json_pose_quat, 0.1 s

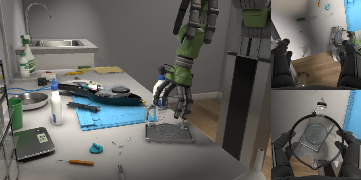R 509 238 105, 27 1 -96, 11 -99 2, 107, tips 18 -61 146, 18 62 146, -18 63 147, -18 -60 147. L 578 420 371, 17 -6 -98, -34 -94 0, 126, tips 18 74 147, 18 -74 147, -18 -74 147, -18 74 147. Camera 893 879 403, -35 -89 -30, -93 36 2
{"right": {"position": [0.509, 0.238, 0.105], "rotation": [0.000, 0.989, 0.056, 0.135], "gripper": 0.107, "thumb": [0.018, -0.061, 0.146], "index": [0.018, 0.062, 0.146], "middle": [-0.018, 0.063, 0.147], "ring": [-0.018, -0.060, 0.147]}, "left": {"position": [0.578, 0.420, 0.371], "rotation": [0.016, 0.981, -0.173, 0.087], "gripper": 0.126, "thumb": [0.018, 0.074, 0.147], "index": [0.018, -0.074, 0.147], "middle": [-0.018, -0.074, 0.147], "ring": [-0.018, 0.074, 0.147]}}

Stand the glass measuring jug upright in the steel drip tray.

{"right": {"position": [0.509, 0.238, 0.104], "rotation": [-0.001, 0.989, 0.056, 0.135], "gripper": 0.122, "thumb": [0.018, -0.070, 0.147], "index": [0.018, 0.073, 0.146], "middle": [-0.018, 0.073, 0.147], "ring": [-0.018, -0.072, 0.147]}}
